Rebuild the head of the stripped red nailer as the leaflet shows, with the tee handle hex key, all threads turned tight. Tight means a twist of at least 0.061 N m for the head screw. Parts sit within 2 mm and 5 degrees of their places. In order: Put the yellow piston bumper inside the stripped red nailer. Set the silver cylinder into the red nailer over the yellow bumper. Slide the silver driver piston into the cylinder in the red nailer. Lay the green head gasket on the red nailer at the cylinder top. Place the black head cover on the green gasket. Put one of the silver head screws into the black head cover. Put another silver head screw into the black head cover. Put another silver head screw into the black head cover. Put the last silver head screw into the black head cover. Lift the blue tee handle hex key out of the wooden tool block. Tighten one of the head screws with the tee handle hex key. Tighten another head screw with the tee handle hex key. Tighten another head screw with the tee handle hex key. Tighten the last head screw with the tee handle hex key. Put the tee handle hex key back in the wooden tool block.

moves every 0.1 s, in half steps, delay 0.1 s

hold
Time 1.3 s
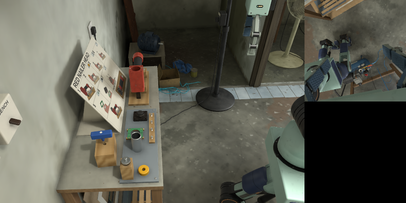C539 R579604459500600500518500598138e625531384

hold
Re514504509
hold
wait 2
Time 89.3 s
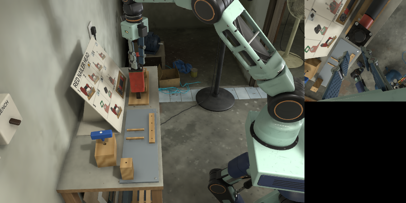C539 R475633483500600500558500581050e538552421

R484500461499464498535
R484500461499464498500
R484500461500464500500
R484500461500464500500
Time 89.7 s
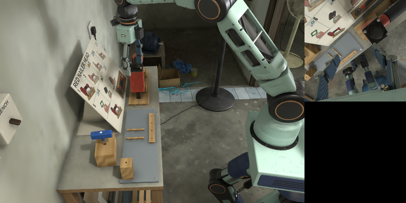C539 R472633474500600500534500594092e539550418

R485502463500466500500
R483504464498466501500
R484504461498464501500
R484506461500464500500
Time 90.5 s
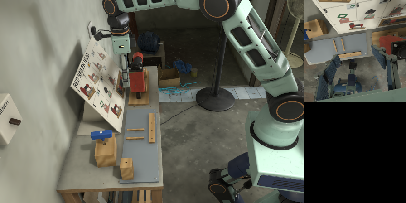C539 R465635457500600500480500598092e540548413

R485508463500464500500
R484510461500464500500
R485510463500466500500
R485508463499466498500
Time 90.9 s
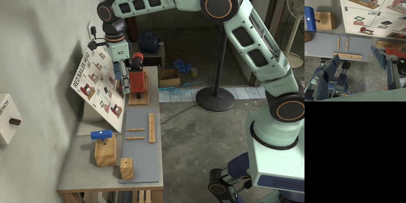C539 R462637449500600500454499589092e540548411

R483508464500466500500
R483510464500464500500
R486510464500464500500
R485508463500464500500
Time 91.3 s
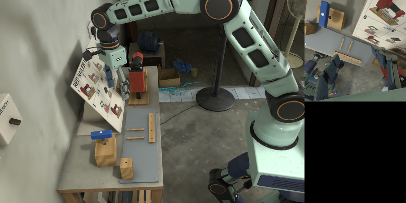C539 R459639441500600500432500573092e538549410

R485508463500466500500e494504488
R485510463498464501500e491506487
R485510463500466500500e493504490
R485508463500466500500
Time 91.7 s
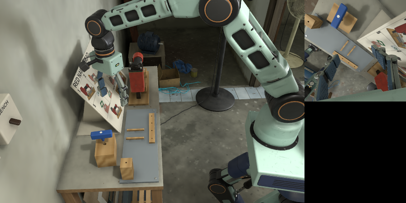C539 R455641433500600500414500552092e537550408

R485508463500464500500
R486510464500464500500
R485510463500464500500
R485508463500466500500
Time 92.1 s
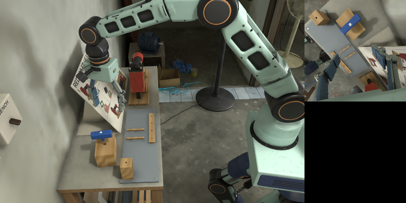C539 R452643424500600501404500527092e535551406

R484508461498466501500
R482510462498466501500
R481514456500468500500
R479520448500470500500
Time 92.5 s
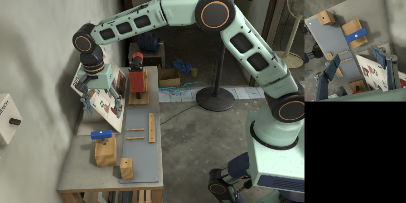C539 R449645416500600500400500501092e532553405

R483522459500482500500
R491522478500494500500
R495514491
hold
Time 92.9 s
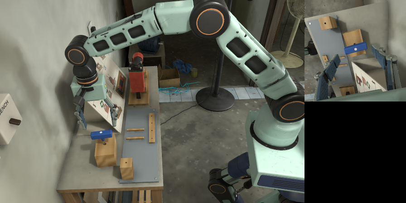C539 R446650408500600500401500489092e530556403

hold
hold
R500516500502498499500
R501534502503498496500
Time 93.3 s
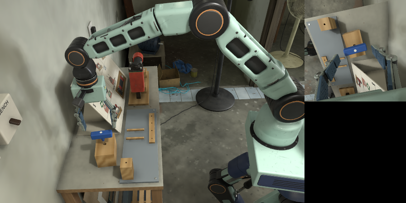C539 R445651408500600501401500489092e529556403

R501546502
R499546503501500497500
R501536502
R500524500
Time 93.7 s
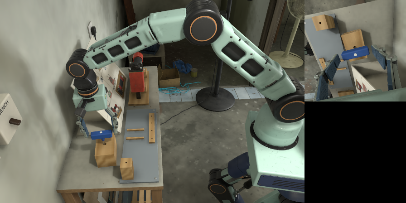C539 R446660408503600501401503488092e526560403

R500510500
hold
hold
R500500500500500500460
R500500500500500500460
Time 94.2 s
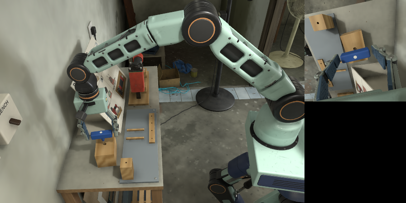C539 R446662408503600501401503488092e526560403

R500500500500500500460
R500500500500500500460
R500500500500500500490
R500500500500500500490
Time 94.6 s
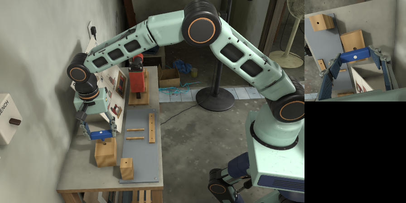C539 R446662408503600501401503488075e526560403

R500500500500500500490
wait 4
R500496500
R500486500e502484495
R500470500e501468493
R500458500e501458497
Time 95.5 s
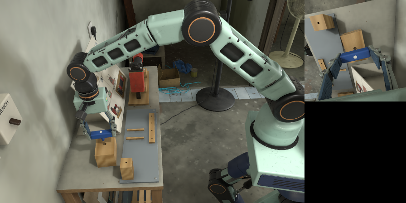C539 R446659409503600501401503488075e526557402

R500448500e503454501
R500446500e504452500
R500452500e502454499
R500456500e500456500
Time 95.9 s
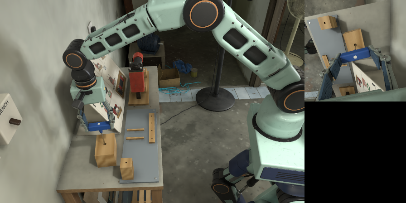C539 R446648409503600501401503488075e526546402

R500458500e500458500
R500458500e500458500
R500458500e500458500
R500462500e500458500
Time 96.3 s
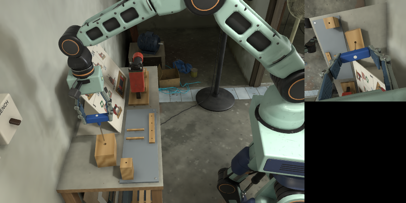C539 R446639409503600501401503488075e526537402

R500474500e498464501
hold
R500498500
hold
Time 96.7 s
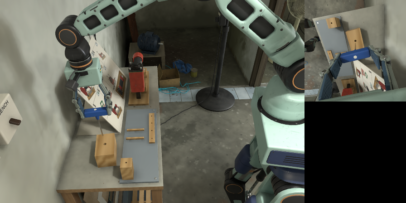C539 R446635409503600501401503488075e526533402

hold
hold
R501482511
R505468527
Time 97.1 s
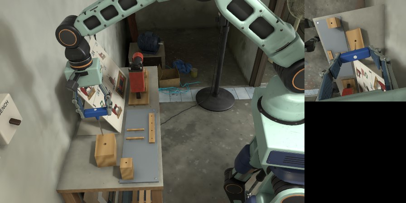C539 R446634409503600501401503488075e526532403

R514460556
R519462585500498500500
R523462601498494501500
R525464604498494501500
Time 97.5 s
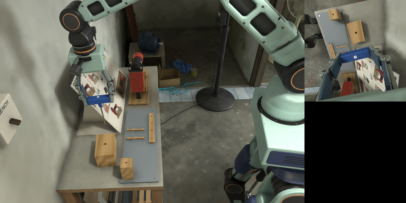C539 R449626423502600501401502487075e531528410

R525464604500496500500
R523464605501494502500
R523464605501494502500
R525464604500494500500
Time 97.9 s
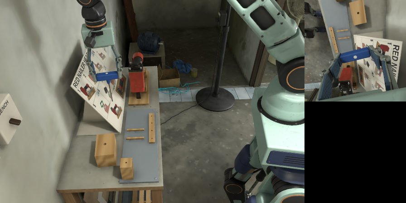C539 R454618446501600500402501482075e535527420

R524464607
R524466607500496500500
R524466607501494502500
R523468605501494502500
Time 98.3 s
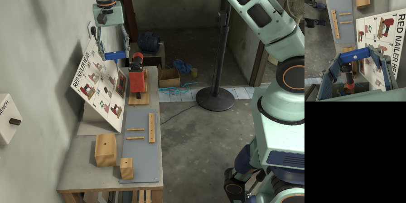C539 R459610470500600500402500479075e536529431

R523472610500494500500
R523482608500494500500
R522500594
R518514578503498501500
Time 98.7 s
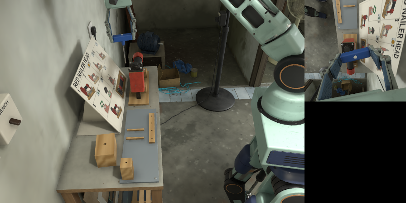C539 R464605493500600499403500474075e535539444

R510524549
R503526519
R502516504
R500504500
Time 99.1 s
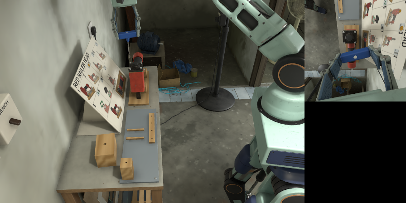C539 R466610502500600500404500473075e535542447

hold
hold
R499506498
R499512498
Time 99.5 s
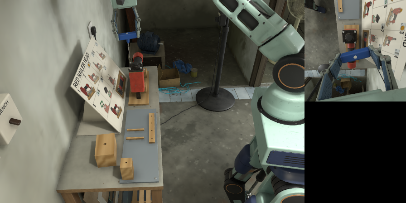C539 R466610502500600501404500473075e535542447

R500512500
R500508500
R500508500
R500512500498508501500
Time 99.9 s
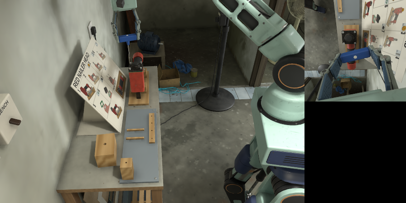C539 R466613502500600501404500473075e535542447

R500512500498548501500e491504491
R498514501500594500500e486504487
R497514499499612498500e485506488
R497514499499616498500
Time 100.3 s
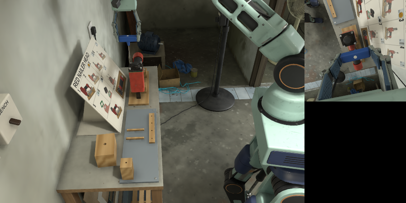C539 R466613502499600500402499520075e533543445

R497514499500618500500
R497514499500616500500
R496514502498616501500
R496514502498616501500
